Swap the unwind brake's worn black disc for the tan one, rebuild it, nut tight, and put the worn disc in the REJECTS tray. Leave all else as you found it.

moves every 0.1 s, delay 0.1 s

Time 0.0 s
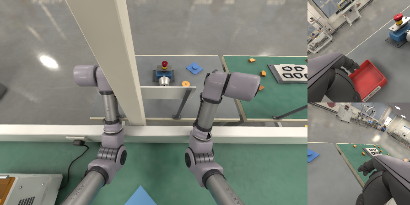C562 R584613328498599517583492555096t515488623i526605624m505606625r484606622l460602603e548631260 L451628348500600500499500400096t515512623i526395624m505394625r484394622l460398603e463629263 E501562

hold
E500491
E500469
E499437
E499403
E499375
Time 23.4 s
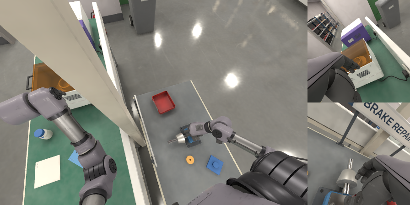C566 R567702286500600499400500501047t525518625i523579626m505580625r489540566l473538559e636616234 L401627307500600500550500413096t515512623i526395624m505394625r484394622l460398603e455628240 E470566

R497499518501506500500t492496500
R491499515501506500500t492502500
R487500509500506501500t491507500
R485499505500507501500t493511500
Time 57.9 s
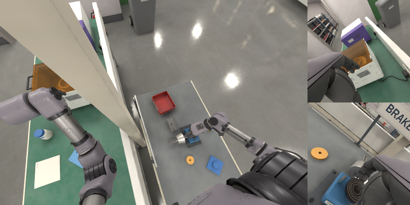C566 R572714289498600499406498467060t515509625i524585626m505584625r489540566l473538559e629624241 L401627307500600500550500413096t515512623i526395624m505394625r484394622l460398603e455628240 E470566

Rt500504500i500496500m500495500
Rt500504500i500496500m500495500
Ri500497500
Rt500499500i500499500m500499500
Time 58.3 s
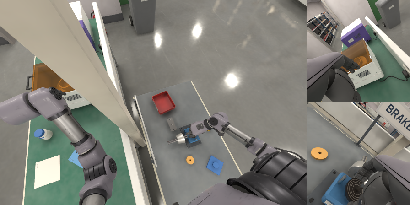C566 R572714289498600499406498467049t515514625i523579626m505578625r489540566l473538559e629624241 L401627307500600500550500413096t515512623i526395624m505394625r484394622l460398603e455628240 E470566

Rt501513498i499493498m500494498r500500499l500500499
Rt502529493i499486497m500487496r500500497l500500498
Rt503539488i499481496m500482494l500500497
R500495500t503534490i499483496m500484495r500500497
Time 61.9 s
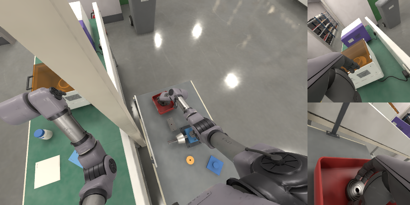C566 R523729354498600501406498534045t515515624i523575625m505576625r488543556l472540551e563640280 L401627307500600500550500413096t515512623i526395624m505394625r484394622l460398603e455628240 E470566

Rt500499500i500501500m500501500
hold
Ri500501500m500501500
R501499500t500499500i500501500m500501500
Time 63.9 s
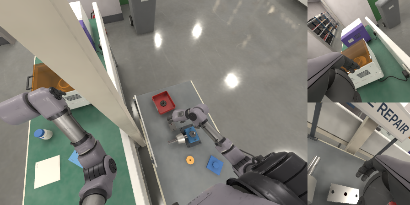C566 R543707305498600500400498502064t515507624i524586625m505586625r489541566l473537559e602643239 L401627307500600500550500413096t515512623i526395624m505394625r484394622l460398603e455628240 E470566

R521500451499493500500
R520500452499493500500
R520500450499493500500
R520501451500493500500
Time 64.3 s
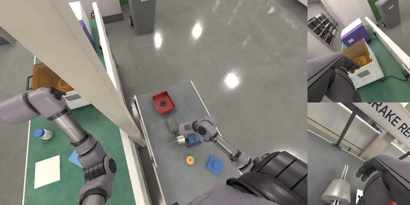C566 R551707285499600500400499491064t515507624i524586625m505586625r489541566l473537559e615635226 L401627307500600500550500413096t515512623i526395624m505394625r484394622l460398603e455628240 E470566

R521501451500492500500
R521500451500492500500
R520500451499493500500
R520501450499493500500
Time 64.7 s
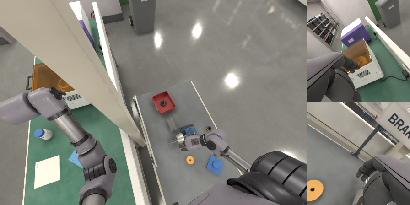C566 R560707264499600500402499481064t515507624i524586625m505586625r489541566l473537559e624624214 L401627307500600500550500413096t515512623i526395624m505394625r484394622l460398603e455628240 E470566

R518508455499492500500
R513524469500492500500
R507536482500493500500
R501533493500495500500
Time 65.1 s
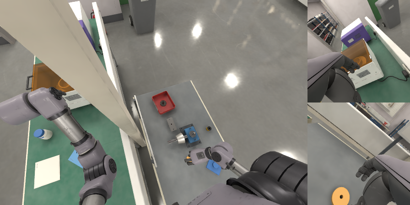C566 R567714248498600500405499470064t515507624i524586625m505586625r489541566l473537559e625617203 L401627307500600500550500413096t515512623i526395624m505394625r484394622l460398603e455628240 E470566

R500523498
R500512500
hold
hold
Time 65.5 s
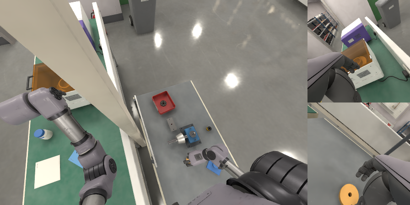C566 R567722247498600500406499467064t515507624i524586625m505586625r489541566l473537559e619623203 L401627307500600500550500413096t515512623i526395624m505394625r484394622l460398603e455628240 E470566

hold
R500507501t500502500i500498500m500498500
R500514501t500506500m500497500
R499516501t500502500i500499500m500499500
R500513500i500499500m500499500
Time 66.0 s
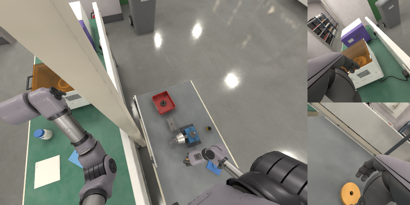C566 R567725247499600500406499467061t515509624i524585625m505585625r489541566l473537559e617625203 L401627307500600500550500413096t515512623i526395624m505394625r484394622l460398603e455628240 E470566

R500512501
R500511500
R500507500
hold
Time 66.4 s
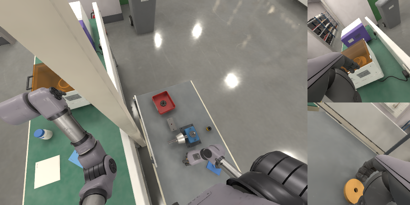C566 R567730247499600500406499467059t515510624i524584625m505584625r489541566l473537559e614628204 L401627307500600500550500413096t515512623i526395624m505394625r484394622l460398603e455628240 E470566

hold
Rt500504501i500497500m500496500
Rt500506500i500495500m500495500
hold
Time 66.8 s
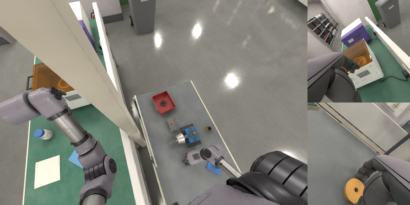C566 R567730247499600500406499467057t515511624i524583625m505583625r489541566l473537559e614628204 L401627307500600500550500413096t515512623i526395624m505394625r484394622l460398603e455628240 E470566

Rt500505500i500495500m500495500
Ri500495500m500496500
hold
Rt500505500
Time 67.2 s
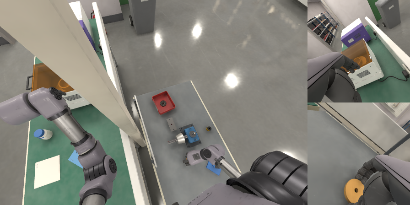C566 R567730247499600500406499467051t515512624i523579626m505577625r489541566l473537559e614628204 L401627307500600500550500413096t515512623i526395624m505394625r484394622l460398603e455628240 E470566

hold
hold
Rt500506500
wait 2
Rt501509499i500496499m500496499
Rt502525496i499488498m500489497r500500498l500500498
Rt503539490i499481496m500483495r500500497
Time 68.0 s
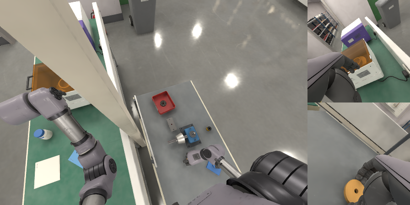C566 R567730247500600500406500467047t515513624i523576625m505575625r489541566l473537559e614628204 L401627307500600500550500413096t515512623i526395624m505394625r484394622l460398603e455628240 E470566

Rt503535491i499485497m500486496l500500497
R498502499t503531493r500500497
R498500500t502524495i499490498m500490497r500500497l500500498
R498498500t502518497i499493499m500493498l500500498
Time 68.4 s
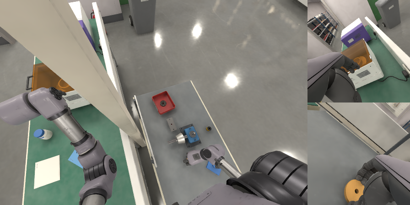C566 R567730247500600500406500467043t514515624i523574625m505573625r489541562l473537556e614628204 L401627307500600500550500413096t515512623i526395624m505394625r484394622l460398603e455628240 E470566

R499495500t501513498i500495499m500495499r500500497l500500498
R501487500t501510499i500496500m500496500l500500498
R501478500t501507500i500497500m500497500r500501497l500501498
R500467499t501505500i500497500
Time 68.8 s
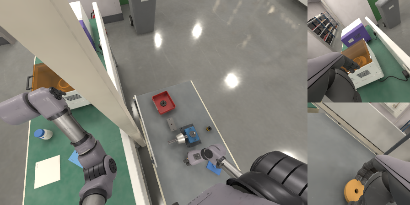C566 R567726247499600500406499467045t514515624i523575625m505574625r488541559l473538554e615627204 L401627307500600500550500413096t515512623i526395624m505394625r484394622l460398603e455628240 E470566

R500456500t501504500i500498500m500497499r500501500l500501500
R501451503r500500502
R502450508t500505499r500500503l500500502
R502455519t500507499i500497499l500500501
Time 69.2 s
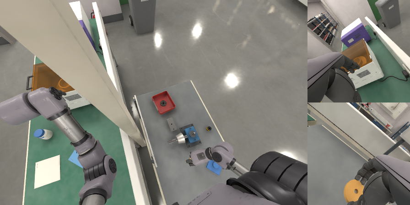C566 R567708248499600500406499467046t515514625i523576626m505574625r488542559l473539553e626617203 L401627307500600500550500413096t515512623i526395624m505394625r484394622l460398603e455628240 E470566

R504466532500500499500t500508499i500496499m500497499r500500501
R505478544t500511499i500495499m500495499r500500498l500501499
R506489550t500513499i500494500m500494499r500501497l500501498
R506494553t501514498i500493499m500493498
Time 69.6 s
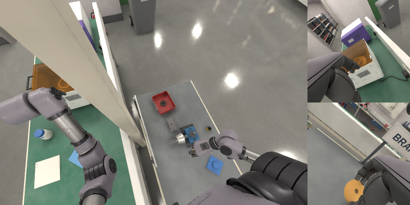C566 R569695262500600500406500467045t515515624i523575625m505574625r488542559l473539554e642605224 L401627307500600500550500413096t515512623i526395624m505394625r484394622l460398603e455628240 E470566

R507496552r500501498l500501498
R506498547t501510499i500495499m500495499
R506501542t501508499i500497499m500496499
R504506530t500507500i500497500m500497500
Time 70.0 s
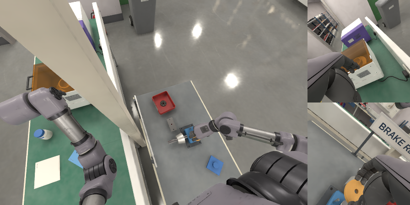C566 R572694283500600500406500467045t515515624i523575625m505574625r488543557l472540552e645599250 L401627307500600500550500413096t515512623i526395624m505394625r484394622l460398603e455628240 E470566

R502512514t500506500i500497500r500499501l500499501
R500513502t500507499m500496499r500499502
hold
Rt501506499i500498500m500497499l500500501
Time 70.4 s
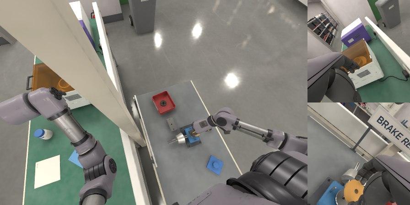C566 R572698289499600500406499467045t514514624i523575625m505574626r488542558l472539552e642606250 L401627307500600500550500413096t515512623i526395624m505394625r484394622l460398603e455628240 E470566

Rt501505500r500500501l500500502
Rt501507500i500497500
R499501500t500508499i500496499m500496499
R498502499t500508499l500500499
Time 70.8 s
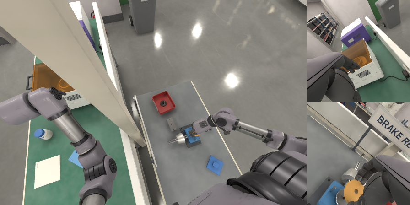C566 R572698289500600500406500467046t515514625i523576626m505574625r488542559l473539554e641607250 L401627307500600500550500413096t515512623i526395624m505394625r484394622l460398603e455628240 E470566

R498503498t500507499i500497499m500497499r500500499
R499503499
R500503500t500508499i500496500m500496499
R500504500t501510499i500495500m500495499l500500499
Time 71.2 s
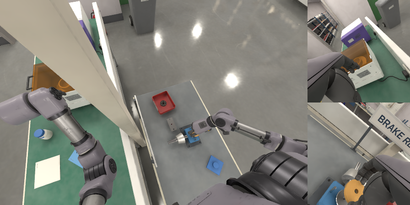C566 R572699289500600500406500467045t515514624i523575625m505574625r488542558l472539553e640609248 L401627307500600500550500413096t515512623i526395624m505394625r484394622l460398603e455628240 E470566

Rt501511499m500494499r500501499
Rr500501498l500501498
R500500500t500509499i500496499m500496499
Rt500506500i500497500m500497499l500501500
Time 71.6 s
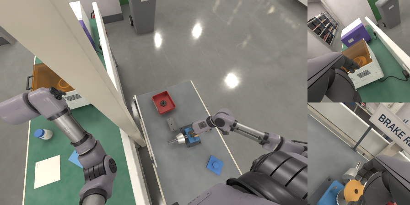C566 R572700288500600500406500467045t515515624i523575626m505574625r488543557l472540552e639611247 L401627307500600500550500413096t515512623i526395624m505394625r484394622l460398603e455628240 E470566

Rt500505500i500498500r500499502l500499502
R500505501t500504500m500498499r500499503l500499503
R500515501i500499499r500499504l500499503
R500524500t501503500r500499503l500499503
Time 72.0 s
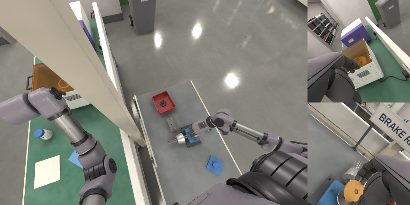C566 R572702289500600500406500467046t514514625i523575626m505574625r488542559l473539553e639612246 L401627307500600500550500413096t515512623i526395624m505394625r484394622l460398603e455628240 E470566

R500527500r500499503
R500523500t501508499i500497500m500496499
R499516500t500513499i500495500m500494499r500500499l500500499
R500508500t500516497i500493499m500493498r500500497l500500498
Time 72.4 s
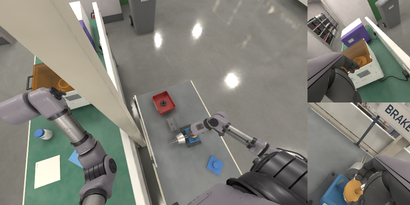C566 R572712288500600500406499467045t515514625i523575625m505574625r489541562l473538556e631623240 L401627307500600500550500413096t515512623i526395624m505394625r484394622l460398603e455628240 E470566

R500503500t500514498
Rt500511499i500495500m500494499r500501497l500501498
Rt500509499i500496500m500495499l500501498
Rt500508499m500496499
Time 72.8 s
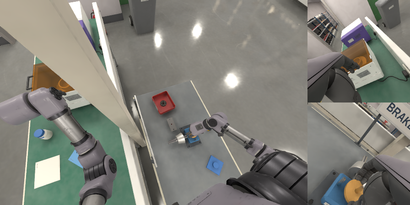C566 R572713288500600500406500467045t515515624i523575626m505574625r488541558l473539553e629625239 L401627307500600500550500413096t515512623i526395624m505394625r484394622l460398603e455628240 E470566

Rt500504500i500498500m500498500
R500500500t500501500i500500499m500499500r500499501l500499501
Rt500499500m500501500
Ri500501500
Rt500499500i500501500m500501499
R500499500t500499500i500502500m500501500
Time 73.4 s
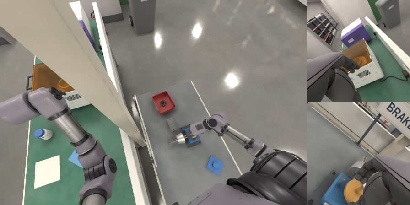C566 R572713288500600500406500467048t515513624i523576625m505575625r488541558l473538553e629625239 L401627307500600500550500413096t515512623i526395624m505394625r484394622l460398603e455628240 E470566

R500492500t500495500i500505500m500505500l500500501
R500481500t500494500i501508500m500509500r500500504l500500503
R501469501t500496500r500499506l500499504
R501461501t500499500r500499506l500499504
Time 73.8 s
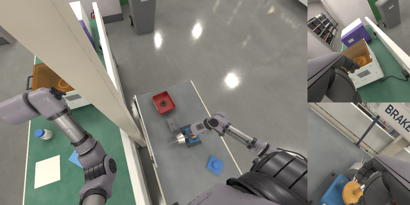C566 R572709288500600500406500467056t515509624i524581625m505580625r488541559l473538554e632621241 L401627307500600500550500413096t515512623i526395624m505394625r484394622l460398603e455628240 E470566

R493463505i500501500
R479474511r500500502l500500502
R466489519
R458501524
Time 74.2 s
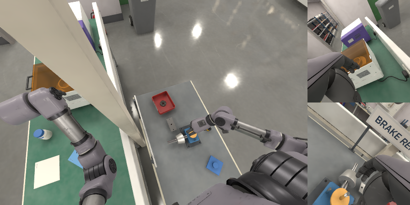C566 R568695291500600500406500467062t515508624i524585625m505585625r489540565l473537558e639610249 L401627307500600500550500413096t515512623i526395624m505394625r484394622l460398603e455628240 E470566

R456507527
R454508527
R456513527
R460521524
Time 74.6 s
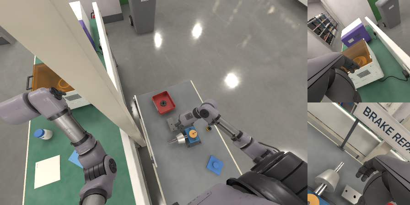C566 R550697301500600500406499467062t515508624i524585625m505585625r489540566l473538559e616635246 L401627307500600500550500413096t515512623i526395624m505394625r484394622l460398603e455628240 E470566

R471531517
R484541509
R496543502
R500534500
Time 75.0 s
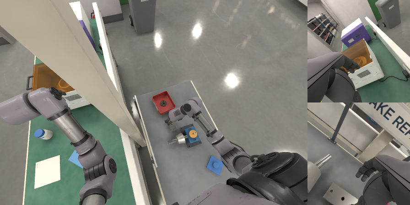C566 R538710309500600499406499467062t515508624i524585625m505585625r489540566l473538559e592647248 L401627307500600500550500413096t515512623i526395624m505394625r484394622l460398603e455628240 E470566

R501521500
R500509500
hold
hold
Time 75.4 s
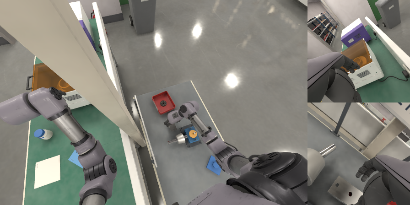C566 R538720309500600500406500467062t515508624i524585625m505585625r489540566l473538559e587648249 L401627307500600500550500413096t515512623i526395624m505394625r484394622l460398603e455628240 E470566

hold
R501508500500500501500t500503500i500496500m500497500
R502516500499500502500t501505500i500497500m500498500
R501519500499500502500t501519498i499491500m500491499r500500498l500500498
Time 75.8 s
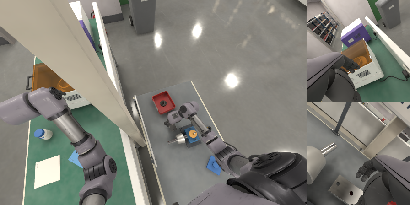C566 R538722309499600500406499467059t515509624i524583625m505584625r489540566l473538559e587648249 L401627307500600500550500413096t515512623i526395624m505394625r484394622l460398603e455628240 E470566

R500516501t500501500i500499500m500498500r500500501l500500501
R500509500t500509499i500495500m500495500r500501500l500501500
R500503499t500492501i500503500m500502501r500500501l500500501
Rt500495500
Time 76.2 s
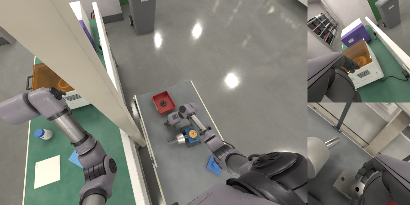C566 R538727309497600499406497467045t515518624i523578625m505579625r489540566l473538559e585648251 L401627307500600500550500413096t515512623i526395624m505394625r484394622l460398603e455628240 E470566

Rt500493500
Rt500503500i500498500m500498500
Rt500506500i500495500m500495500
Rm500495500
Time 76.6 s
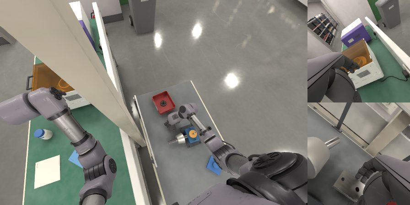C566 R538727309498600499406497467050t515514624i523580625m505579625r489540566l473538559e585648251 L401627307500600500550500413096t515512623i526395624m505394625r484394622l460398603e455628240 E470566

Rt500505500i500495500m500495500
Rt500499500i500495500m500501500
Rt500507499i500497500m500496499
Rt502524494i499490498m500488496r500500498l500500498
Rt504540487i499482496m500481494r500500497
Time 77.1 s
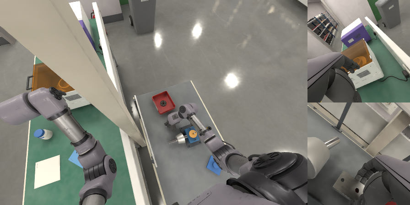C566 R538727309498600499406497467044t515517624i523575626m505576625r489540566l473538559e585648251 L401627307500600500550500413096t515512623i526395624m505394625r484394622l460398603e455628240 E470566

R500498500t505542484i498479494m500480492l500500497
R499488500t505542484i498477494m500478492r500500497
R499476501t505541485i498478494r500500497l500500498
R500463501t504537487i498480495m500480494l500500498
